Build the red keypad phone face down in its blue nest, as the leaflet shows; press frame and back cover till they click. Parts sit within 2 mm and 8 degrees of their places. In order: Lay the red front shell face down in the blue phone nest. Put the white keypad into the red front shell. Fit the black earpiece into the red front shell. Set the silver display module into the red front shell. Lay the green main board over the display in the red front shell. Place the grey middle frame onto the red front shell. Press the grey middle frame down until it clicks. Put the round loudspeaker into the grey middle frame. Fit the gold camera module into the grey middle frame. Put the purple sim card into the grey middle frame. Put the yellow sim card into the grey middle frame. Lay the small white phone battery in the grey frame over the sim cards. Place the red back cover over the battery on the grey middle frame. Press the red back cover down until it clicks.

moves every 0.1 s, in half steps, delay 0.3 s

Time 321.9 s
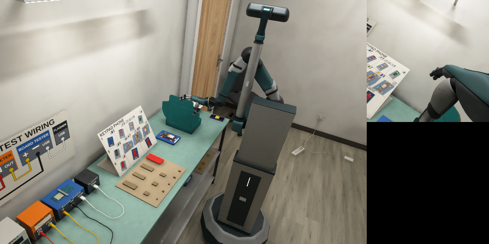C533 R527717626437577507430439538096t515477618i522616618m504616619e609611607

B500500476
R501500501 B500500466
B500500471
B499500486
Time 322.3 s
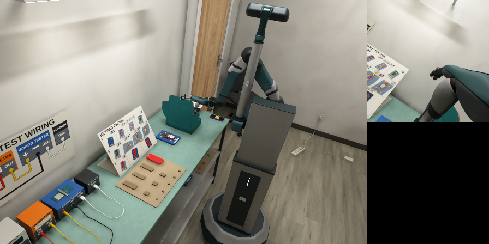C533 R528717628436577508431439540096t515478618i522616618m504616619e609611607

B493500498
B483500502
B472500502
B462500501
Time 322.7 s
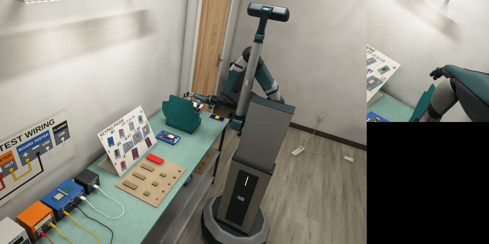C533 R532717636437577512434439544096t515478618i522616618m504616619e611611610

B453500501
B445500501
B438500501
B434500501
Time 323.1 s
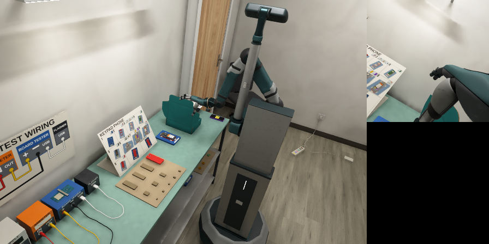C533 R525717625437577512434439544096t515478618i522616618m504616619e606611601

B431500501
B430500501
B430500501
B432500501
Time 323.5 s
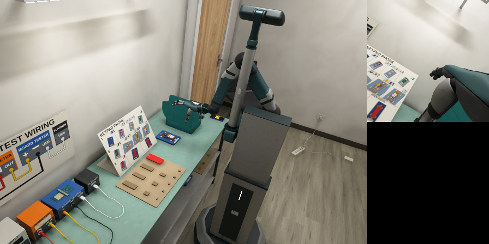C533 R513717601437577512434439544096t515478618i522616618m504616619e594611579

B437500501
B443500501
B450500501
B459500501
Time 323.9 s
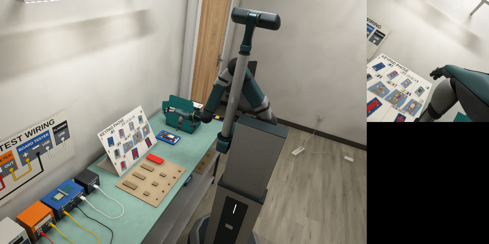C533 R499717575437577512434439544096t515478618i522616618m504616619e580611553

B469500500
B479500500
B490500500
hold
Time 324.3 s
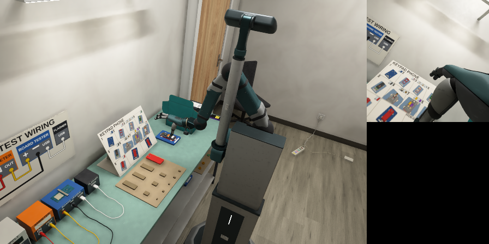C533 R490717558437577512434439543096t515478618i522616618m504616619e570611534

hold
hold
hold
R499514501499500496500
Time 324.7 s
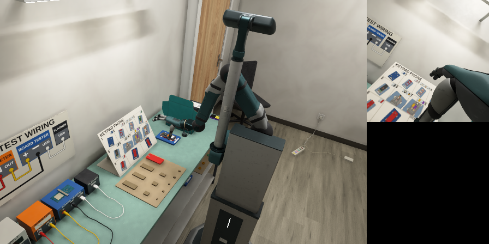C533 R488717554437577511434439544096t515478618i522616618m504616619e567611529

R496530507497500489500
R490554513496500482500
R487572515493500476500
R484590518492500469500
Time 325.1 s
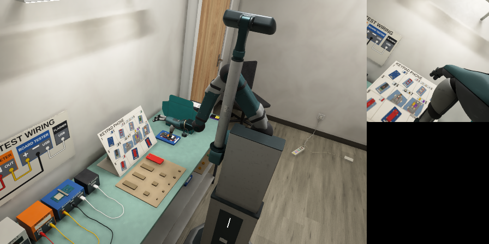C533 R488719555439578511432441544096t515478618i522616618m504616619e567611529

R484598521491500465500
R483602522491500465500
R483602522489500466500
R483604522489500466500
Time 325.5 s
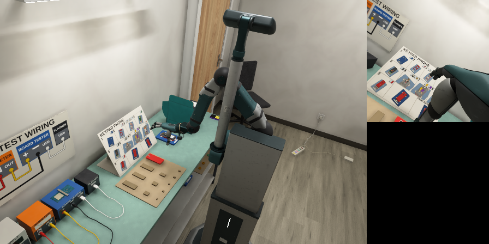C533 R485735558455589507423457547096t515478618i522616618m504616619e561617532

R483602522489500466500
R486596520490500470500
R488586517492500474500
R494566511
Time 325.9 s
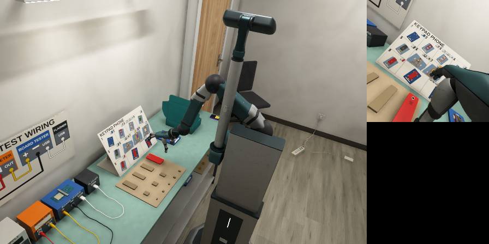C533 R482758562479598500415481549096t515478618i522616618m504616619e553629537

R500544506499500496500
R501524501
R501512501
hold
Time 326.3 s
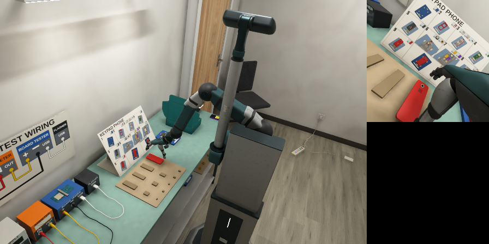C533 R481774565493600494413497549096t515478618i522616618m504616619e546643541

hold
hold
R497510497501498499500
R494522494501496499500
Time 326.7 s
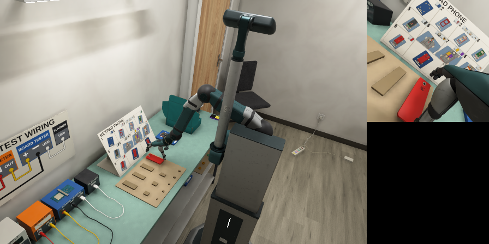C533 R481777565493600495413497550096t515478618i522616618m504616619e545646542

R493528493501496501500
R494526494501498501500
R496522496
R499520499
R501514499
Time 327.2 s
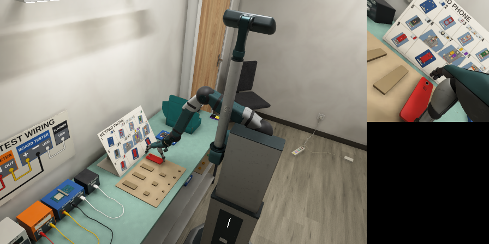C533 R480781564494600495412497548096t515478618i522616618m504616619e544649542

R500508500
hold
hold
Rt500505503i500493504m500495504
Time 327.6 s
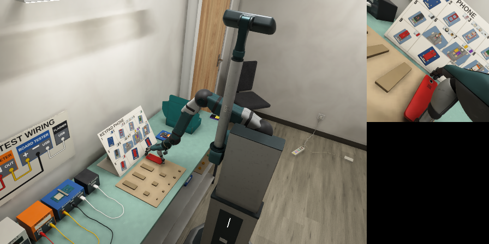C533 R479785564494600495412496547096t515478618i522616618m504616619e542653542

R501500499t500512506i500488507m500489506
Rm500488506
Rt500504502i500499500m500494503
Rt500506501i499496501m500500499
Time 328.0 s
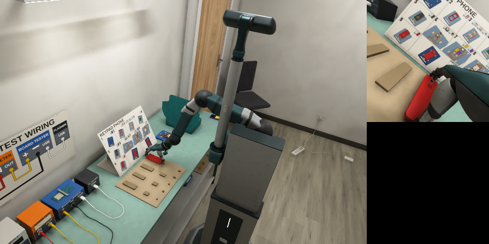C533 R479785564493600495412496547096t515480619i522613620m504614621e542653542

hold
hold
R500494500i500495502
R500488500
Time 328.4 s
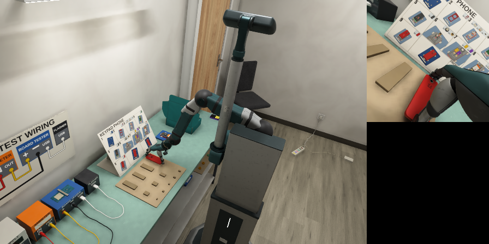C533 R479785564493600495412496547096t515481620i521611621m504611624e542653542

R500480500
R500476500
R500474500
R500478500
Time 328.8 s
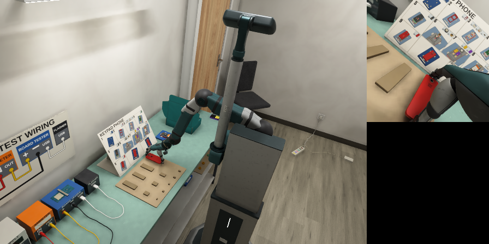C533 R479784564493600495412496547096t515484620i521612621m504612623e543652542

R500484500
R500492500
hold
hold
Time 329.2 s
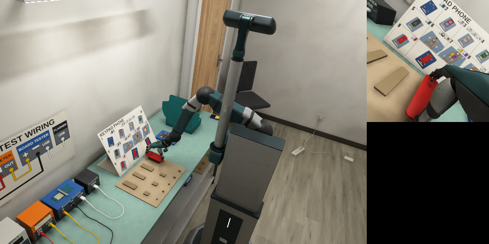C533 R479779564493600495412496547096t515484620i521612621m504612623e544648541

hold
hold
Rt499502501m500497501
hold
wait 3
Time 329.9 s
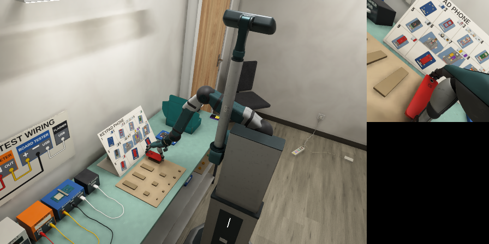C533 R479778564493600495412496547096t515483620i521612621m504611623e544647541

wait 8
R497484500
R494466500
R490440501497502500500
R484420501
R479400504497502500500
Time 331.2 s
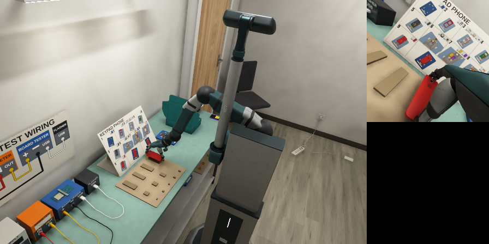C533 R479778564493600495412496547096t515482620i521611622m504610623e544647541

R479394504496504499500
R479388504496504499500
R477388503496504499500
R476388504497504500500
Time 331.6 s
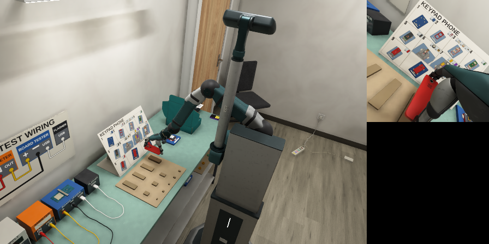C533 R476762564493600494413497549096t515482620i521611622m504610623e549636539

R477390503497504500500t501505502m500499500
R477390503496504499500
R477390503496504499500
R479392504497504500500
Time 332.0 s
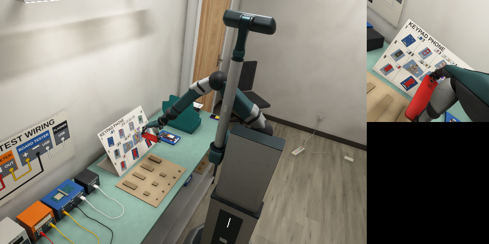C533 R471739565493599491414499551096t515482620i521611622m504610623e557623535

R479396504497504500500
R482412504497502500500
R486432503497502500500
R490456501
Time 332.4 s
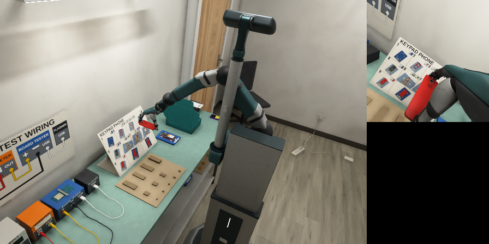C533 R467716565493599489415500553096t515481620i521611622m504611623e564614532

R494474500
R500488500
R500496500
hold
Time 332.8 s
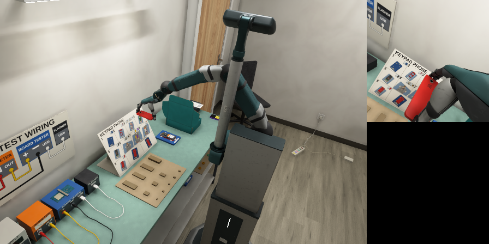C533 R463701566493599487416501555096t515481620i521611622m504611623e567611530

hold
hold
hold
B502500500
B508500500
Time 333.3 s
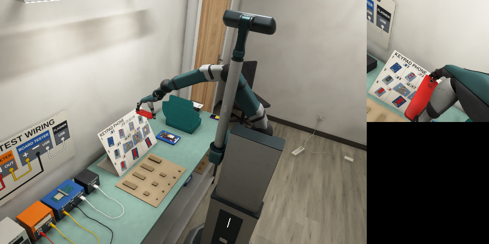C533 R463699566493599487416501555096t515481620i521611622m504611623e568611530

B517500500
B527500500
B535500500
B544500500
Rt499505501i500497501 B551500500
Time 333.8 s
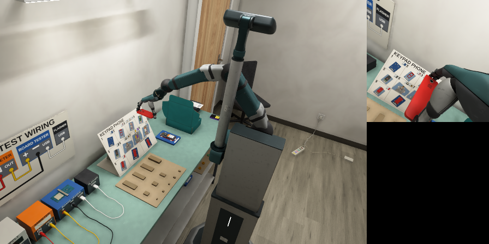C533 R465699568493599487416501555096t515481620i521611622m504611623e569611533

B557500500
B562500500
B567500500
B570500500
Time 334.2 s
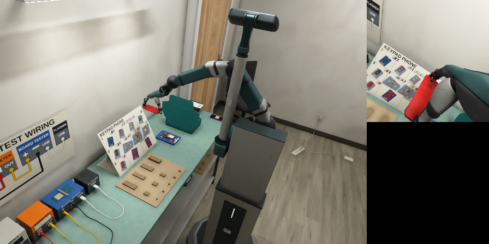C533 R473699584493599487416501555096t515482620i521611622m504611623e577611548

B572500500
B573500500
B572500499
B571500499
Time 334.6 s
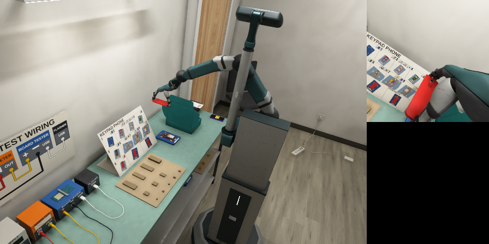C533 R486699608493599487416501555096t515483620i522612621m504611623e590611572

B567500500
B563500500
B557500500
B551500500
